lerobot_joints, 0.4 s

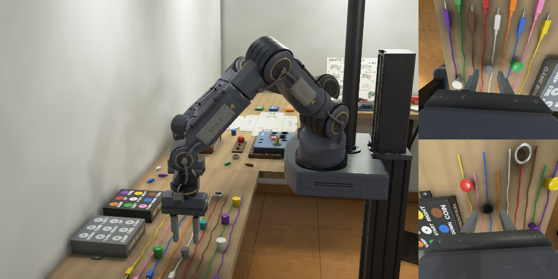R joints -36 87 18 47 -37 66 -29, 475 228 56, 0 0 -100, -100 0 0, 50. L joints 49 40 11 88 -33 43 -108, 408 514 56, 0 0 -100, 100 0 0, 42. Torso joints 570. Base. Camera 121 1589 640, 19 -94 -28, -98 -20 -2
{"right_j1.pos": -35.9, "right_j2.pos": 86.6, "right_j3.pos": 18.2, "right_j4.pos": 47.3, "right_j5.pos": -37.4, "right_j6.pos": 65.7, "right_j7.pos": -29.2, "right_grip.pos": 45, "left_j1.pos": 48.8, "left_j2.pos": 40.1, "left_j3.pos": 11.0, "left_j4.pos": 88.2, "left_j5.pos": -33.5, "left_j6.pos": 43.3, "left_j7.pos": -108.3, "left_grip.pos": 38, "t1.pos": 570.1, "forward.pos": 0.0, "left.pos": 0.0, "turn_left.pos": 0.0}

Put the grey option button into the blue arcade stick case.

{"right_j1.pos": -35.6, "right_j2.pos": 90.4, "right_j3.pos": 17.5, "right_j4.pos": 45.0, "right_j5.pos": -37.8, "right_j6.pos": 63.7, "right_j7.pos": -29.7, "right_grip.pos": 45, "left_j1.pos": 48.5, "left_j2.pos": 43.6, "left_j3.pos": 9.9, "left_j4.pos": 87.1, "left_j5.pos": -34.6, "left_j6.pos": 40.8, "left_j7.pos": -107.4, "left_grip.pos": 38, "t1.pos": 570.2, "forward.pos": 0.0, "left.pos": -0.1, "turn_left.pos": 0.0}
